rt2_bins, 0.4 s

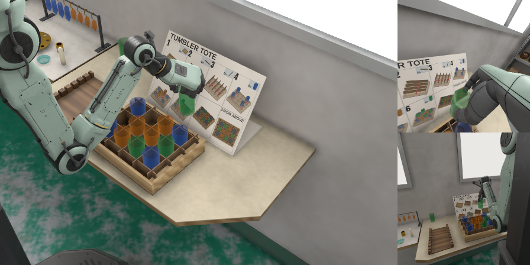R 568 38 249, 23 26 -94, 78 -63 1, 31, tips 19 21 148, 20 89 150, 8 54 76, -14 51 68. Base. Camera -59 -839 1160, 43 55 -72, 81 -58 3

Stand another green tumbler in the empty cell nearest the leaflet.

0 86 188 123 127 128 145 219 128 128 128 128 128 128 128 128 128 128 128 128 128 128 128
